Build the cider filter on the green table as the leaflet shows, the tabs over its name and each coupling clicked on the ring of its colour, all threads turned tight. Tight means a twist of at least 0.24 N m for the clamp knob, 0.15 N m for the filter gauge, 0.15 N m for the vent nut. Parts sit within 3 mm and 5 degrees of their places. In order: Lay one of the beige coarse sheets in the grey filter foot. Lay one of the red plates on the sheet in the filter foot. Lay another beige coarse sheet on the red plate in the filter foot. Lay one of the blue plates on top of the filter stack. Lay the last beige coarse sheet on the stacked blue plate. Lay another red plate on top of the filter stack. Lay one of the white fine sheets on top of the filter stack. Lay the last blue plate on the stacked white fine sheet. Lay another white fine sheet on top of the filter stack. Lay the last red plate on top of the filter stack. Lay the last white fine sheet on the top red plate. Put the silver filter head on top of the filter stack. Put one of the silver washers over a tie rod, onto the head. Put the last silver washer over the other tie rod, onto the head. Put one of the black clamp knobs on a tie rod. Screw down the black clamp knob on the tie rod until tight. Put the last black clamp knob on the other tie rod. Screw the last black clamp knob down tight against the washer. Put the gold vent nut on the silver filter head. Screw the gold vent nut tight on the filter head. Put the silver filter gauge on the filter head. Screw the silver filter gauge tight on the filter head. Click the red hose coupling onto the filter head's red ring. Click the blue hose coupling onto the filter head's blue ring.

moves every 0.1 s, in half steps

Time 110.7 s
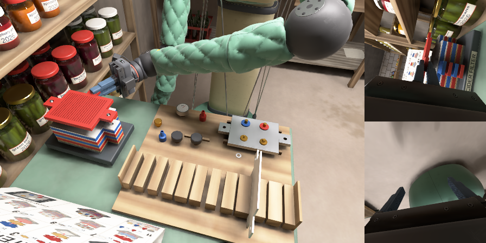C548 R471813490545587520490482598110e485645483 L430617383429499430500600499008e563556364

hold
hold
hold
L504502500505498499500
L504510500511498497500
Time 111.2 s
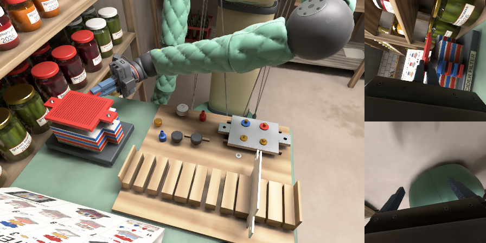C548 R471813490545587520490482598110e485645483 L430618383428502430501600502008e564556364

L504518500511498497500
L504518500508498498510
L503512502504498500507
hold
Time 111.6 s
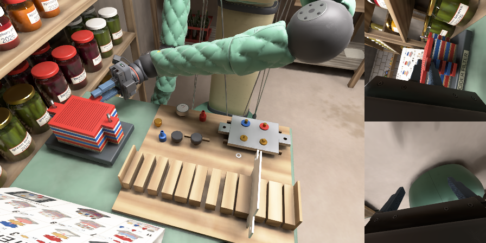C548 R471813490545587521490482598110e485645483 L430621383429506430502600507015e564558364

L503496502500498500500
L505496503
L520498518
L537498532
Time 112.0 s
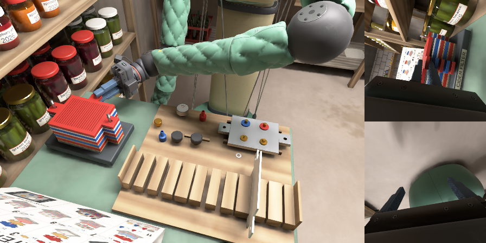C548 R471813490545587521490482598110e485645483 L432622385429506430502600507015e565559364

L545494542
L548486537503500502500
L562480501519496506500e553496480
L576474456538490510504
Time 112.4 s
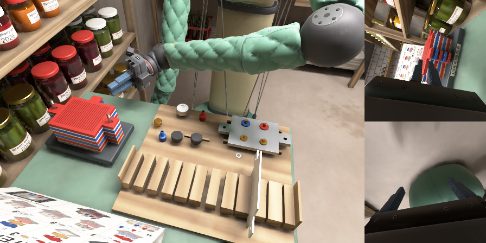C548 R471813490545587520490482598110e485645483 L443619388430511429499599516015e571559362

L596476426554484515500
L604482419559480518500
L611486414561474519500
L610486416560472520500
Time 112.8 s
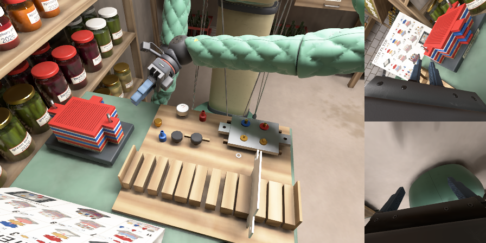C548 R471813490545587521490482598110e485645483 L464616371439533428483583553019e600559355

L608488416558468519500
L608488416555466517500
L607486418553464516500
L611486418553460516500
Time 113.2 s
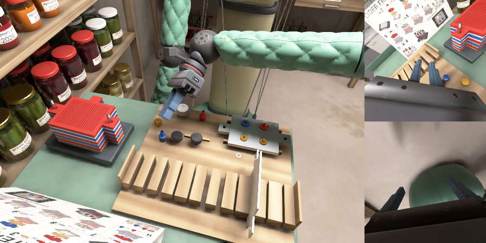C548 R471813490545587521490482598110e485645483 L486614354450554432458553573019e628559355

L611486418550456517500
L608486419547454515500
L608486419546452512500
L606484423542450510500
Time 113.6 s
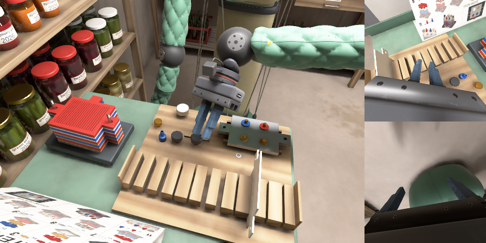C548 R471813490545587521490482598110e485645483 L509611337465572440430523567019e650555359

L608484419541446509500
L607484421539446508500e560478516
L605484424535446506500e552476514
L600486430531446506500
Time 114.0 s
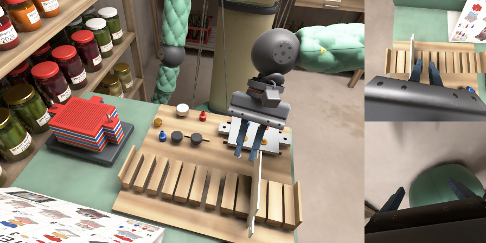C548 R471813490545587521490482598110e485645483 L532609320482585451408503539019e665551363

L568502454520462502500
L535516474510480499500
L511514493504492498500
hold
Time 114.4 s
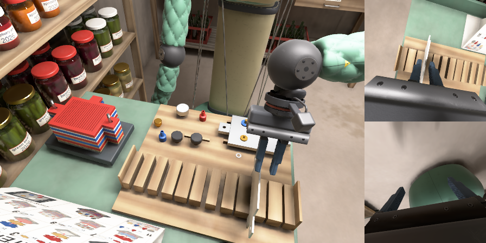C548 R471813490545587521490482598110e485645483 L539611315488589455403500526019e668550364

L498496503
hold
hold
hold
L496498502
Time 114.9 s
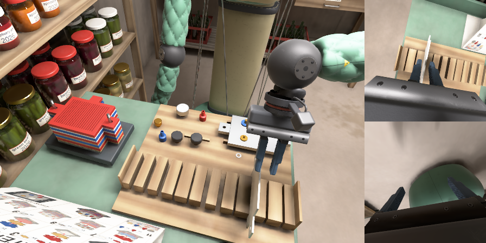C548 R471813489545587521490482598110e485645483 L539611315488588455403500526019e668550364

L495498504
hold
L498496503
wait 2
L498518503
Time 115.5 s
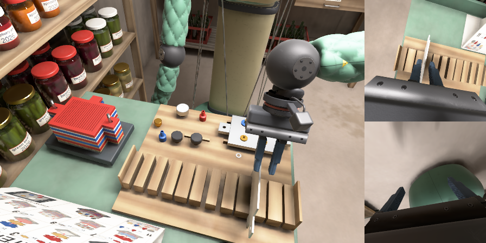C548 R471813490545587521490482598110e485645483 L538611315488588455403500526019e668550364

L498540503
L499554506499500497500
L500546504499500497481
L500528504
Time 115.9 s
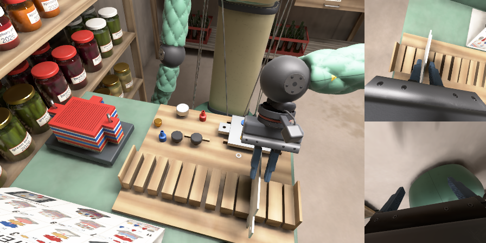C548 R471813490545587521490482598110e485645483 L538621316489588455403502526013e667555365

hold
L501500503498500499500
L501494503
L499472502
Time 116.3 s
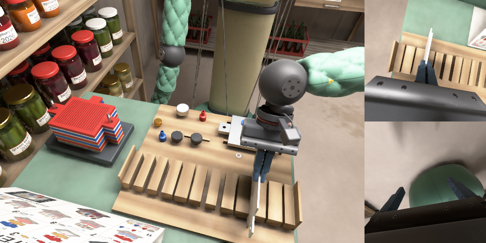C548 R471813490545587521490482598110e485645483 L538622316489588454403502526003e667555365

L500442500
L496406502498502499500
L487394511497506498500
L451422530488524498500
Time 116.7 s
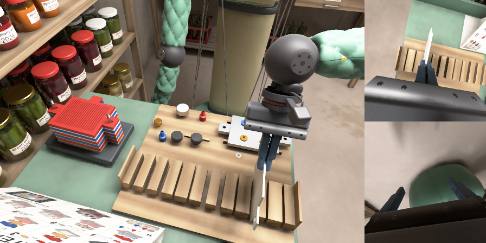C548 R471813489545587521490482598110e485645483 L537607316489588453404502527003e667549364

L411462551477542496500e453490478
L386494562466554495500
L379504567463556493500
L381510568461554492500
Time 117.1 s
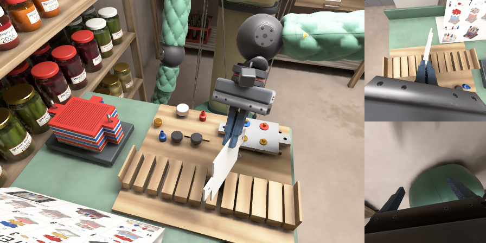C548 R471813490545587521490482598110e485645484 L517603326475578443418515556003e656549359

L377508570458554490500
L380506569453552489500
L382506569451548488500
L381506570451544486500
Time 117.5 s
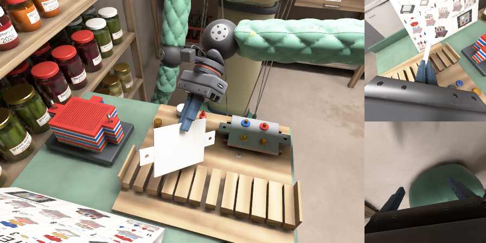C548 R471813489545587521490482598110e485645483 L493605340457561433445541572003e638552355

L380506569449542485500
L379506571447540484500
L384508570445536483500
L386504571443532483500
